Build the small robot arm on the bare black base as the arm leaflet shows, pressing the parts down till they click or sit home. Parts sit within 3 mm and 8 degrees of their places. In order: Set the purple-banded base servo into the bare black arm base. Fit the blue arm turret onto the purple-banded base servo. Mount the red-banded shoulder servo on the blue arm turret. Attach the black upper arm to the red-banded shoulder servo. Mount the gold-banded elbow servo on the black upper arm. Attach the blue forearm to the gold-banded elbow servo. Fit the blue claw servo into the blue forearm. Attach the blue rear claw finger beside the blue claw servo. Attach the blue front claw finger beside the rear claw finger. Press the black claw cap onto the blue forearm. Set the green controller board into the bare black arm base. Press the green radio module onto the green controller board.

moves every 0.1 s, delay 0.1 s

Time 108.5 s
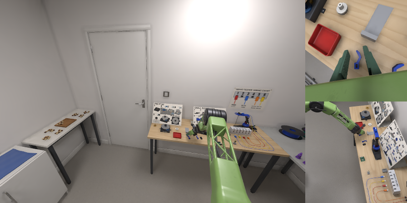C525 R608740516467580550588506548045e605607407

R503498496496518498500
R504498496497518498500
R504498495497518498500
R503499496497518499500
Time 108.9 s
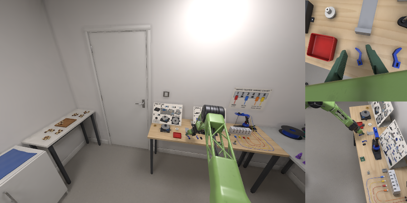C525 R609739514483583553597505522053e600600407

R503498496498518498500
R504498495499518498500
R504499495499518498500
R504499495500518498500
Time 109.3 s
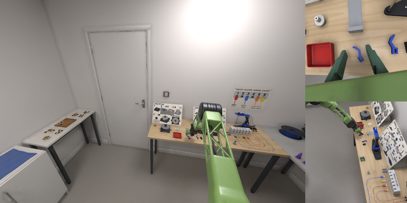C525 R611738512500585553600504494053e594596407

R503499495501518497500
R503498495501517497500
R503499495501516498500
R503499495502516498500
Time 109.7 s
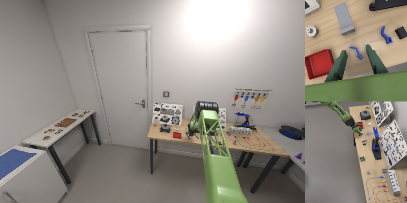C525 R613737510516584552595501468053e588593408

R503499496502513498500
R502499497502508498500
R502500498501504499500
R500500499
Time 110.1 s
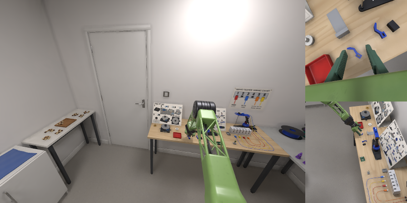C525 R614737508527582551588500453053e584593408

hold
hold
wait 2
R500503500500501500477
R500506500
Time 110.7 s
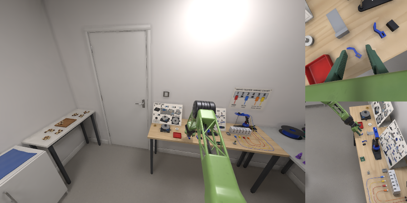C525 R614737508527582550588500453053e584593409

R500511500
R500514499500501499500
R500516499
R499515500500500500500
